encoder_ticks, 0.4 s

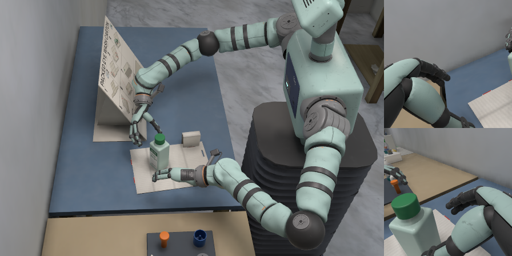R joints 74 28 -65 58 143 -54 8, 559 65 104, -52 59 -62, 75 66 0, 72, tips 12 -3 104, 18 82 106, 4 81 106. L joints 34 77 -51 130 164 55 -83, 494 234 100, 43 -37 -82, -90 -20 -38, 72, tips 13 3 105, 18 -81 105, 3 -82 105. Torso joints 228. Base. Camera 516 1057 1147, -7 -70 -71, -100 3 7
2894,2363,1307,2710,3672,1434,2136,72,12,-3,104,18,82,106,4,81,106,2437,2929,1473,3523,3908,2675,1105,72,13,3,105,18,-81,105,3,-82,105,228,0,0,2048

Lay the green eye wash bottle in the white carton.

2874,2352,1290,2746,3627,1497,2137,72,13,-3,104,18,81,106,4,81,106,2437,2929,1473,3523,3908,2675,1105,72,13,3,105,18,-82,105,4,-82,105,228,0,0,2048
